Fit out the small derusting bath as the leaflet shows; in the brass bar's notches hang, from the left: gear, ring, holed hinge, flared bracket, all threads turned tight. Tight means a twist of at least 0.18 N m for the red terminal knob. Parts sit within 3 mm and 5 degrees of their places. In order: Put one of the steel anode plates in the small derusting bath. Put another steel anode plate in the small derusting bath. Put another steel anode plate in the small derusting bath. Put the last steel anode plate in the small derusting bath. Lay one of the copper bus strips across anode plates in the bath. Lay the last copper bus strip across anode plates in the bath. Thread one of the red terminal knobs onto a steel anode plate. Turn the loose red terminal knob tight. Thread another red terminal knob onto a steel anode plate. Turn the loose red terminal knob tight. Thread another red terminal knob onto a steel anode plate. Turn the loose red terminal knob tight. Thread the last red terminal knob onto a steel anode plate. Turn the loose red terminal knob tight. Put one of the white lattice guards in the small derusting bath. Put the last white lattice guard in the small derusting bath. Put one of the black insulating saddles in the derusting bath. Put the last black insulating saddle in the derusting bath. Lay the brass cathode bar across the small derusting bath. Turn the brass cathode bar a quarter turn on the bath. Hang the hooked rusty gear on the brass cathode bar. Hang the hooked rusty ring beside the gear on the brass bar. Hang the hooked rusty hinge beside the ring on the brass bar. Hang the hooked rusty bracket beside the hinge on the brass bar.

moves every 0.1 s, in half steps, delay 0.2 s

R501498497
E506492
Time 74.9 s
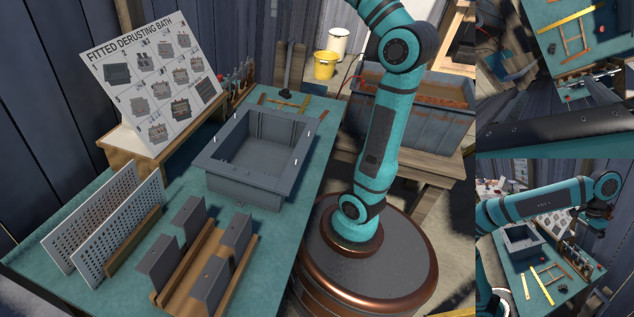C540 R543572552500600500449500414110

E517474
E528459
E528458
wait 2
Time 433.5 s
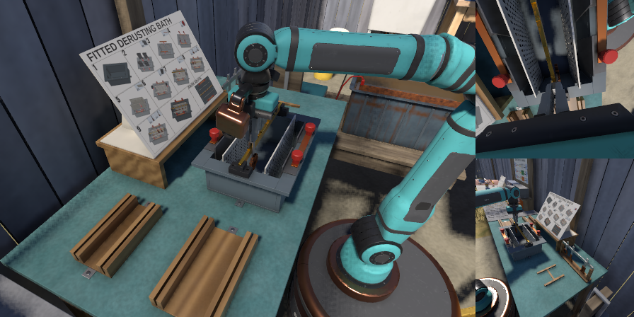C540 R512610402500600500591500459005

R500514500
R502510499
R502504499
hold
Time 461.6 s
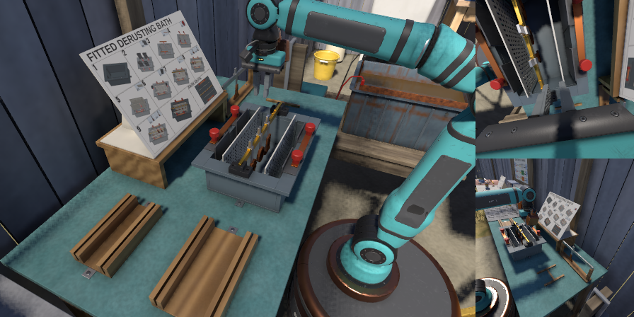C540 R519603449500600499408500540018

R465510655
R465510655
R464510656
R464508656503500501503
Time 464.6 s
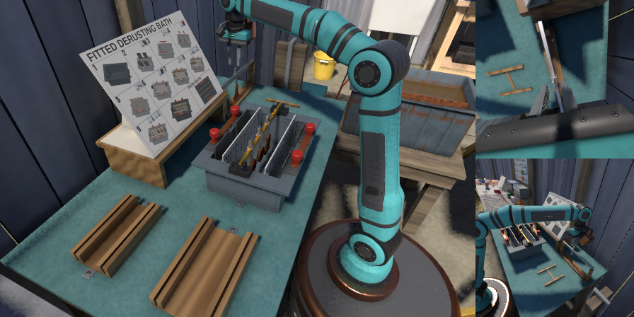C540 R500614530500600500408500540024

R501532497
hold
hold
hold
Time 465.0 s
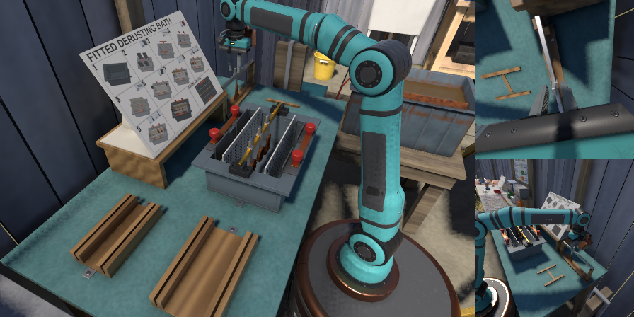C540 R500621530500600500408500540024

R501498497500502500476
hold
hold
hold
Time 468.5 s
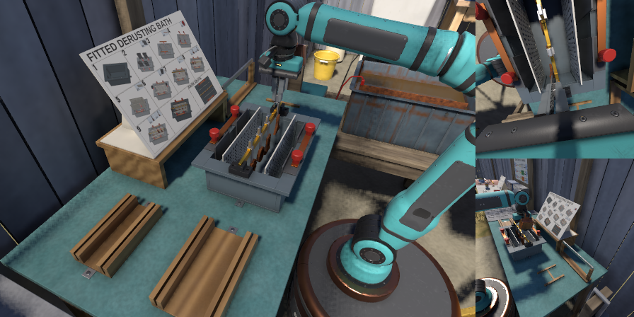C540 R532607445500600500409500541005

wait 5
R503498501
hold
hold
hold
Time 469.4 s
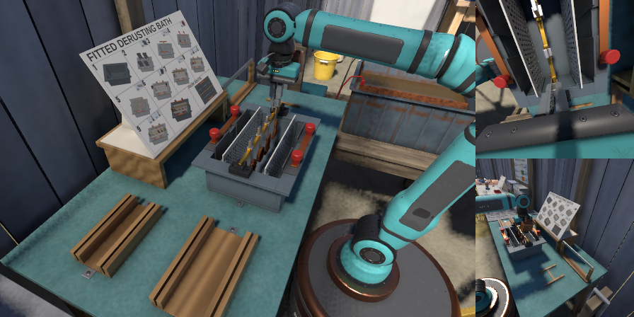C540 R531610446500600500409500541005

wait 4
R499504498
R499510498
R497514499
R500514500
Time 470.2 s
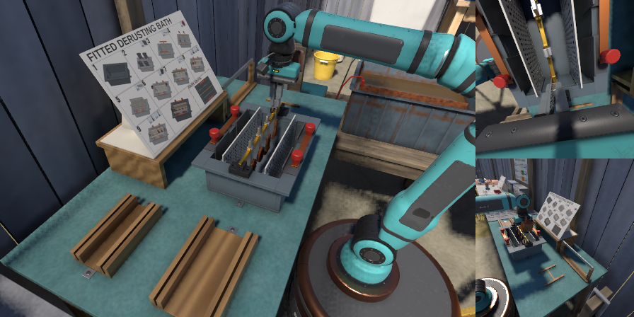C540 R531610446500600500409500541005

R500510500
hold
hold
hold
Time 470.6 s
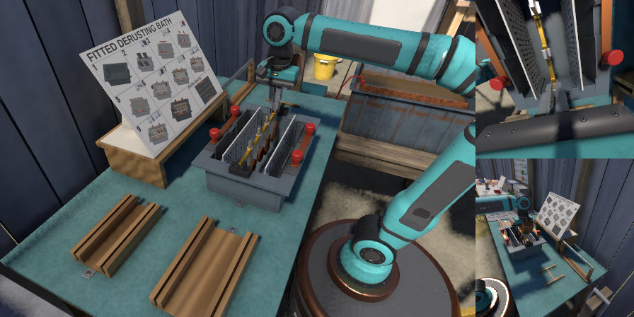C540 R531613446500600500409500541005

hold
R502502499
R502508499
R502512499
R502514499
hold
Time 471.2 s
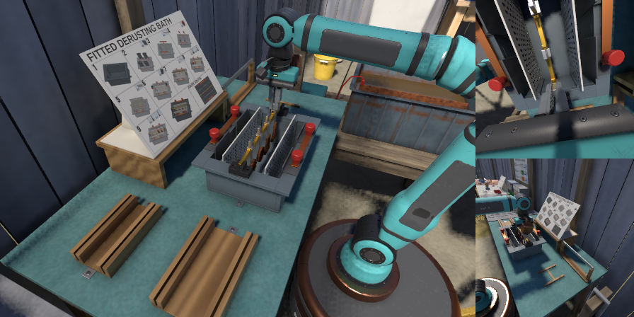C540 R531613446500600500409500541005

hold
hold
R502502499500500500513
hold
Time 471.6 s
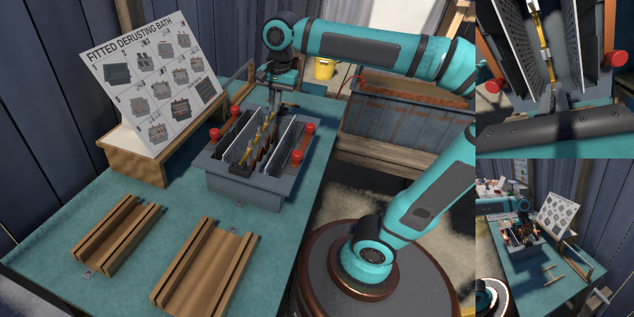C540 R531615446500600500409500541005

hold
hold
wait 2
R502482499
R501464497
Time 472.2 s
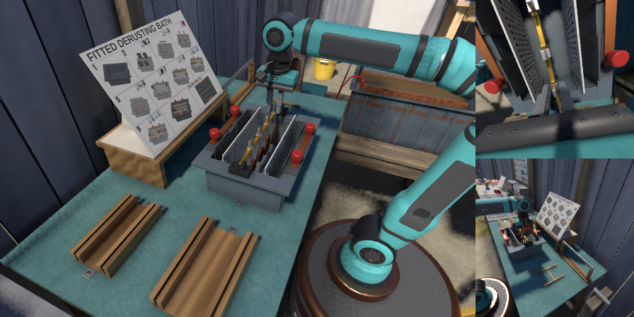C540 R531616446500600500409500541018

R502430495
R502402490500500500537
R503386472
R503382453500500500540
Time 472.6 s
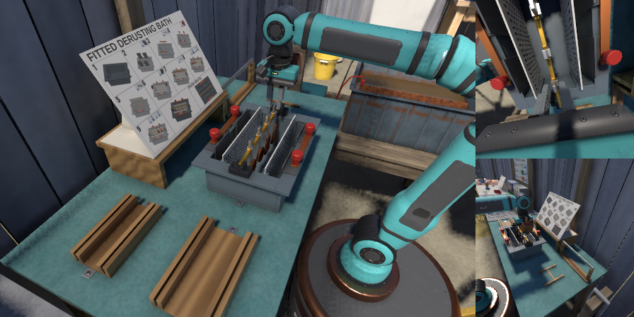C540 R531610446500600500409500541018

R503386433500500500540
R503394424500498500534
R503412433
R502434446
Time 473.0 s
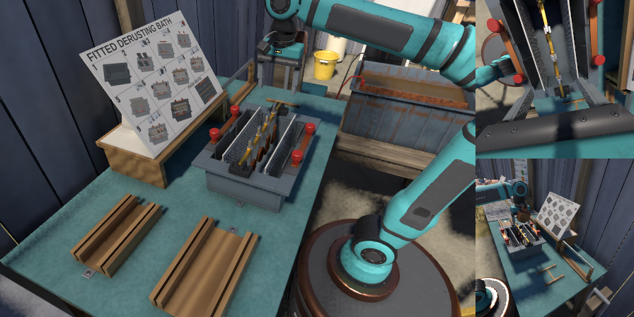C540 R531593439500600501409499541097

R502458466497500499500
hold
hold
hold
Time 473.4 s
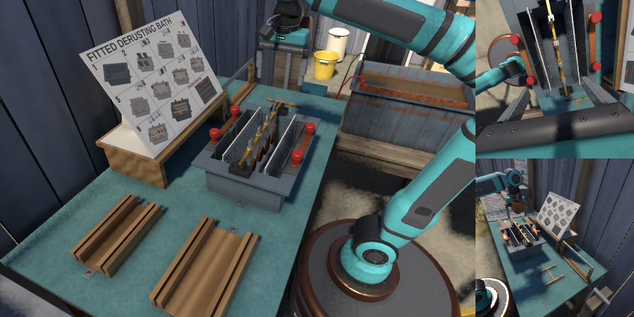C540 R531583431500600501409500541100

hold
hold
hold
hold
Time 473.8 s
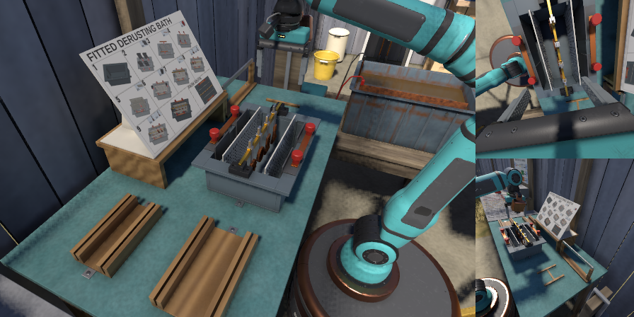C540 R531582431500600500409500541100

hold
hold
hold
hold
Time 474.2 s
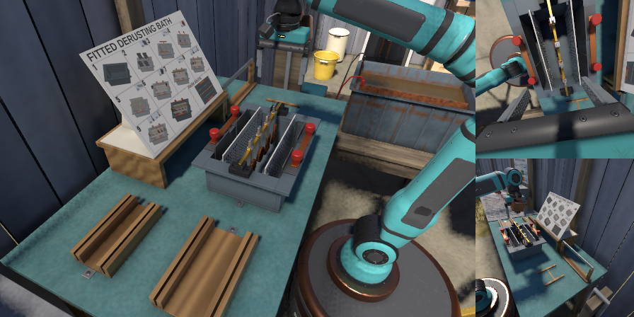C540 R531582431500600500409500541100

done
